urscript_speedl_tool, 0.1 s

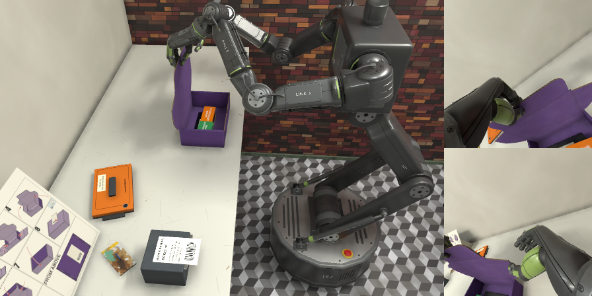R -144 692 1338, -21 41 -89, -97 0 23, 37, tips 15 20 124, 21 73 125, 4 73 125, -12 74 121, -27 75 109. L -163 626 1117, -17 98 2, 98 18 -11, 0, tips 15 -36 124, 22 -49 125, 5 -49 125, -12 -50 122, -28 -50 109. Base. Camera 1711, -2 68 73, 100 2 0

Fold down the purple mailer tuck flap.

speedl(in_tool([0.000, 0.000, 0.000, 0.00, 0.00, 0.00]), a=5) # right
rq_move(154) # right
set_thumb([0.000, 0.000, 0.000]) # right
set_index([0.000, 0.000, 0.000]) # right
set_middle([0.000, 0.000, 0.000]) # right
set_ring([0.000, 0.000, 0.000]) # right
set_little([0.000, 0.000, 0.000]) # right
speedl(in_tool([0.000, 0.000, 0.000, 0.00, 0.00, 0.00]), a=5) # left
rq_move(255) # left
set_thumb([0.000, 0.000, 0.000]) # left
set_index([0.000, 0.000, 0.000]) # left
set_middle([0.000, 0.000, 0.000]) # left
set_ring([0.000, 0.000, 0.000]) # left
set_little([0.000, 0.000, 0.000]) # left
set_base([0.000, 0.000, 0.00])
